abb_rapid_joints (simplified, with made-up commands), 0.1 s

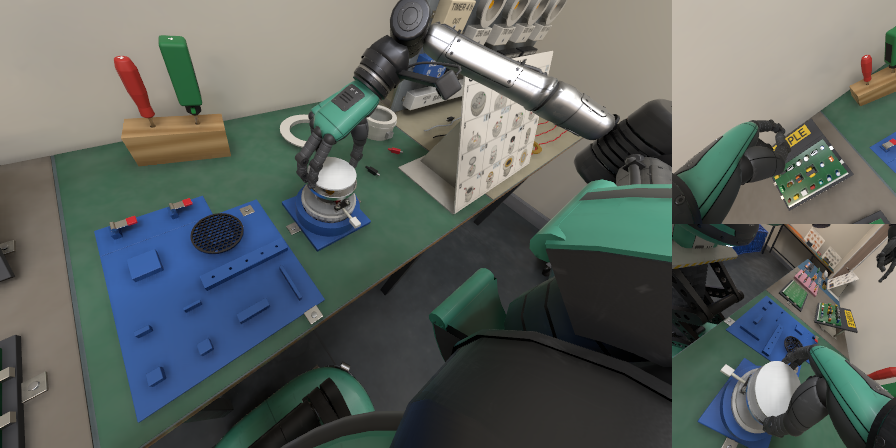R joints 103 85 -82 113 125 -79 -64, 422 -279 902, 0 0 -100, 0 100 0, 81, tips 15 1 124, 24 98 125, 6 97 125, -10 42 56, -22 42 51. L joints 124 62 -73 103 83 -94 40, 540 265 1102, 0 0 -100, -100 0 0, 0, tips 33 -78 95, 28 -109 121, 5 -40 64, -10 -38 59, -22 -37 55. Torso joints 151. Base. Head -37 41. Camera 172 -51 1181, 42 -45 -79, -58 -80 15
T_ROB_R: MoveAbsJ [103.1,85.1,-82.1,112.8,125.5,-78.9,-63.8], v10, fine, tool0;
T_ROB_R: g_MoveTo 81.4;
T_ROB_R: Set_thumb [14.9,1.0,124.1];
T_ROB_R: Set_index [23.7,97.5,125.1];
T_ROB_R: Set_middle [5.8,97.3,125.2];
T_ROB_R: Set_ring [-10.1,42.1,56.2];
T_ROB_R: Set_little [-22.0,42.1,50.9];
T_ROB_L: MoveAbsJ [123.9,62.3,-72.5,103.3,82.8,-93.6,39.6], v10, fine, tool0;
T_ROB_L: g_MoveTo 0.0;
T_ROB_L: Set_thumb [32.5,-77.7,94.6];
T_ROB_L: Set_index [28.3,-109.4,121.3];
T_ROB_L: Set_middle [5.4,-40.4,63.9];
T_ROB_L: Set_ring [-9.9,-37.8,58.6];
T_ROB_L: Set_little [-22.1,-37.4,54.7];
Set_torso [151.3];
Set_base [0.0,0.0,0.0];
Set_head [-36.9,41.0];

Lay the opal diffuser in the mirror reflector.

T_ROB_R: MoveAbsJ [103.1,85.9,-82.0,113.6,125.0,-78.2,-64.3], v40, fine, tool0;
T_ROB_R: g_MoveTo 66.8;
T_ROB_R: Set_thumb [15.4,17.2,124.6];
T_ROB_R: Set_index [22.9,88.7,126.3];
T_ROB_R: Set_middle [5.9,90.4,125.3];
T_ROB_R: Set_ring [-10.5,41.5,56.8];
T_ROB_R: Set_little [-21.6,42.1,50.8];
T_ROB_L: Set_thumb [32.9,-77.8,94.9];
T_ROB_L: Set_index [28.3,-109.6,121.3];
T_ROB_L: Set_middle [5.4,-40.4,63.8];
T_ROB_L: Set_ring [-10.0,-37.2,58.4];
T_ROB_L: Set_little [-21.3,-37.2,54.9];
Set_base [-0.1,0.0,0.0];
Set_head [-36.8,41.0];
